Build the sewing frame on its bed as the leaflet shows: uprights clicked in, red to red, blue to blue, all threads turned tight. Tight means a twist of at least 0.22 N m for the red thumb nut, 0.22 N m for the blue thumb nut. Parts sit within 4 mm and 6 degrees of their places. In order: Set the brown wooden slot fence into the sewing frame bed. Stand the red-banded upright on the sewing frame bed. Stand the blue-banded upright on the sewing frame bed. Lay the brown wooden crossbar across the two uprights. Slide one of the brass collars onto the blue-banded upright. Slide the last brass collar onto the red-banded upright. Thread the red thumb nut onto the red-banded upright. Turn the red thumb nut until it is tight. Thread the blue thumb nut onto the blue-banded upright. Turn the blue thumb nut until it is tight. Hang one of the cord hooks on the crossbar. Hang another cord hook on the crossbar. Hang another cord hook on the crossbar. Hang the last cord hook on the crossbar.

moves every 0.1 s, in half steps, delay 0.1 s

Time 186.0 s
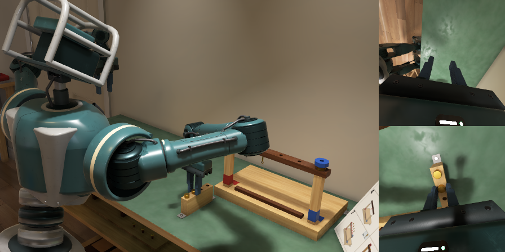C521 R505670544500600500426500567018e537591481 L419605617500600500569500572040e351580604

hold
hold
R500488500
R500464500
R506434499
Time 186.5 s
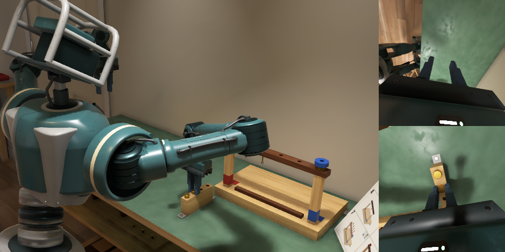C521 R505669544500600500426500567016e537591481 L419605617500600500569500572040e351580604

R514408498
R535400496e499454464
R569406492
R586410489
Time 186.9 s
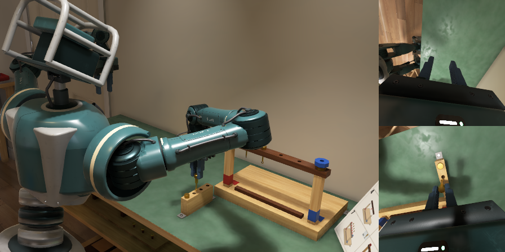C521 R508652544500600501426499567016e537583476 L418605617500600500569500572040e351580604

R590412490
R590414490
R590414490
R590414490
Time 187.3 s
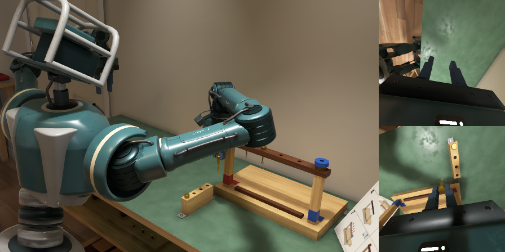C521 R527633542499600500426499567016e537578467 L419605617500600500569500572040e351581604

R590414490
R597420490
R603434490e491478518
R608454489e492484527
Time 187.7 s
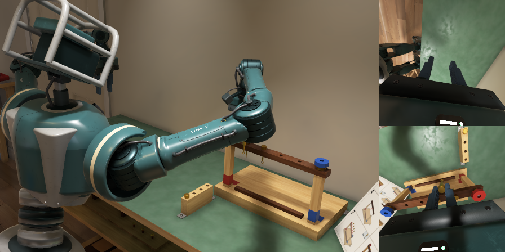C521 R546616539499600500426499567016e536574466 L419605617500600500569500572040e351581604

R608478489e495496534
R594500491500500500500e496506532
R562514497502500501500
R533520500
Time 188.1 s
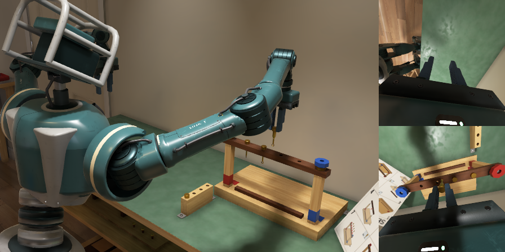C521 R568609536499600500426499567016e535573472 L419605617500600500569500572040e351580604

R513518500500500497500
R503514500
hold
R500502500
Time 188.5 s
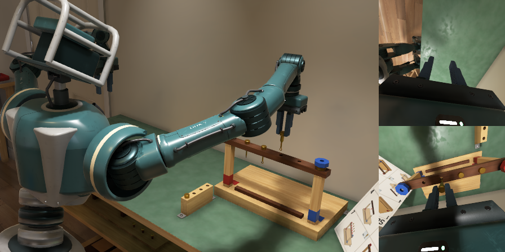C521 R572613536499600500426499567016e535575473 L419605617500600500569500572040e351580604

hold
hold
R502506501
R503510502
R502512501498500499500
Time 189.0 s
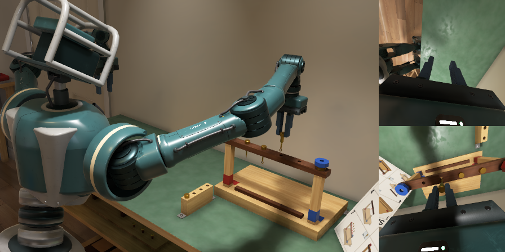C521 R573614536499600500426499567016e535575473 L419605617500600500569500572040e351580604

R501512498498500496500
R501514498
R502514501
R502516501
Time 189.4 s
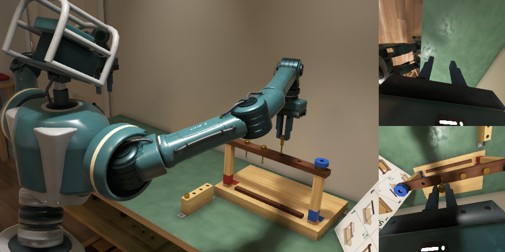C521 R573617536501600499426501567016e536576473 L419605617500600500569500572040e351580604

R500520500
R498528499
R500538500
R500542500
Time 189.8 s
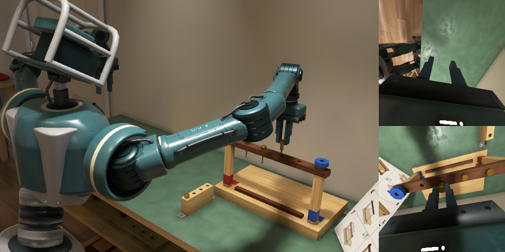C521 R573621536501600499426501567016e537578472 L419605617500600500569500572040e351580604

R500540500
R500528500
R500518500
R500510500
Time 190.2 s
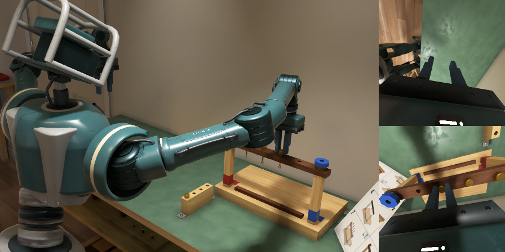C521 R573629536501600499426501567016e538581470 L419605617500600500569500572040e351580604

hold
hold
R500502500500500500515
hold
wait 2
